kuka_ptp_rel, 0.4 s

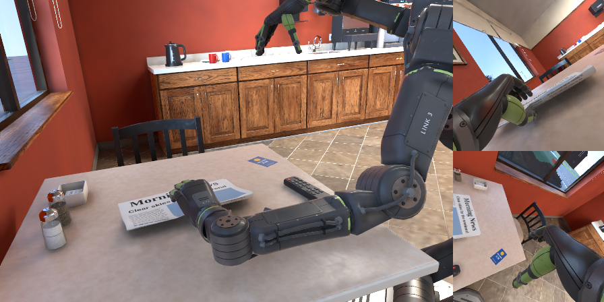R joints 111 9 -79 102 -104 101 -90, 424 56 346, 0 0 -100, 100 0 0, 96, tips 15 -12 123, 21 106 124, 4 106 125, -13 107 122, -28 104 102. L joints 10 33 28 59 111 -75 -93, 493 447 34, 62 -46 -64, -51 38 -77, 31, tips 15 -24 124, 21 -70 126, 4 -70 125, -13 -71 122, -28 -73 110. Torso joints 364. Camera 108 993 393, 45 -83 -33, -89 -45 -6

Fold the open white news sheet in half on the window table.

R: PTP_REL {A1 -0.04, A2 0.09, A3 -0.01, A4 0.01, A5 -0.02, A6 -0.04, A7 -0.06}
L: PTP_REL {A1 -5.24, A2 3.34, A3 2.83, A4 6.63, A5 -0.08, A6 -0.23, A7 6.13}
L: GRIP(44.7)
L: SET_thumb({thumb_x 0.0, thumb_y 6.0, thumb_z -0.1})
L: SET_index({index_x 0.0, index_y -6.3, index_z 0.1})
L: SET_middle({middle_x 0.0, middle_y -6.3, middle_z 0.0})
L: SET_ring({ring_x 0.0, ring_y -5.9, ring_z 0.0})
L: SET_little({little_x -0.2, little_y -5.1, little_z 0.0})
